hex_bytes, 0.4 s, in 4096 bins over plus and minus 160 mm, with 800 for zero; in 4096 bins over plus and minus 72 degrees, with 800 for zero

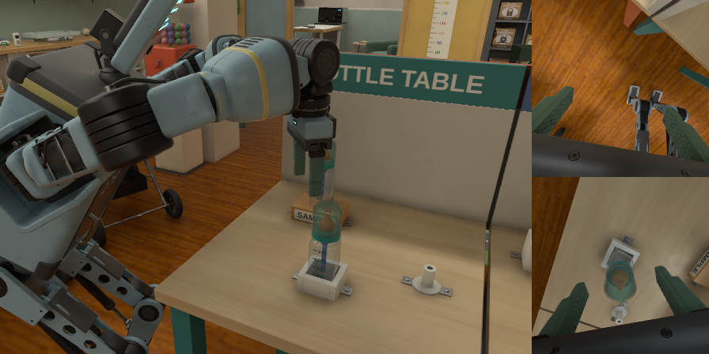R 77 304 686, 2 100 0, -21 0 98, 82. L -65 357 1269, 0 100 0, -5 0 -100, 110. Base. Camera 540, 0 40 92, 100 -1 0

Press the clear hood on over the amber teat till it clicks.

9188557A7800800800404800800800800800800000800800800
